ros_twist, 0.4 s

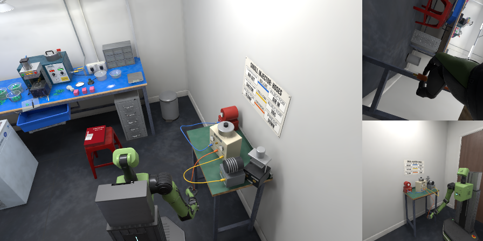R 415 -366 360, 77 -59 -25, 62 78 6, 9, tips 17 30 106, 18 64 107, 6 44 74, -10 40 66. Base. Camera -739 -300 2131, 76 -1 -65, -7 -99 -7

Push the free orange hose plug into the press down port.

twist: {linear: {x: 0.000, y: 0.000, z: 0.000}, angular: {x: 0.00, y: 0.00, z: 0.00}}
gripper: {position: 0.002}
thumb: {thumb_x: 0.000, thumb_y: 0.010, thumb_z: 0.000}
index: {index_x: 0.002, index_y: -0.015, index_z: 0.001}
middle: {middle_x: 0.000, middle_y: 0.000, middle_z: 0.000}
ring: {ring_x: 0.000, ring_y: 0.000, ring_z: 0.000}
cmd_vel: {linear: {x: 0.000, y: 0.000}, angular: {z: 0.000}}
